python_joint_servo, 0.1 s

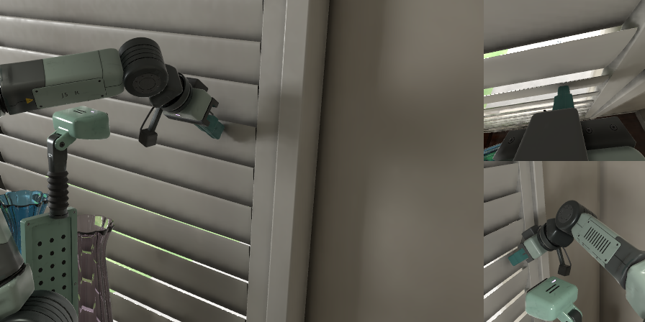R joints -38 -29 16 107 44 57 -45, 63 325 1268, 0 83 -56, 100 0 0, 0. Camera 854 -594 1514, -60 76 -24, 78 63 5
arm.servo_j([-0.655, -0.505, 0.273, 1.874, 0.775, 0.995, -0.793])
arm.gripper.move(0.000)

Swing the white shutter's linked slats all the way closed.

arm.servo_j([-0.653, -0.496, 0.283, 1.865, 0.775, 0.987, -0.788])
